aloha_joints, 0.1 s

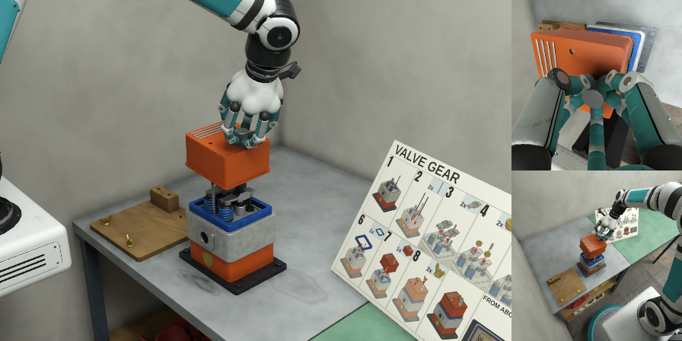R joints 18 17 104 27 66 108, 555 -53 309, 5 42 -91, -75 -59 -31, 21, tips 0 -18 146, 15 -5 146, 10 15 145, -12 16 146, -20 -6 146. Torso joints 744. Base. Camera -161 -920 755, 59 69 -42, 75 -66 -1
[0.318, 0.303, 1.819, 0.467, 1.156, 1.889, 0.13, 0.000, -0.018, 0.146, 0.015, -0.005, 0.146, 0.010, 0.015, 0.145, -0.012, 0.016, 0.146, -0.020, -0.006, 0.146, 0.744, 0.000, 0.000, 0.000]

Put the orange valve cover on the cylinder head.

[0.321, 0.371, 1.853, 0.492, 1.076, 1.848, 0.04, -0.002, 0.005, 0.131, -0.012, 0.006, 0.125, -0.005, -0.011, 0.125, 0.006, -0.012, 0.123, 0.009, 0.004, 0.125, 0.744, 0.000, 0.000, 0.000]
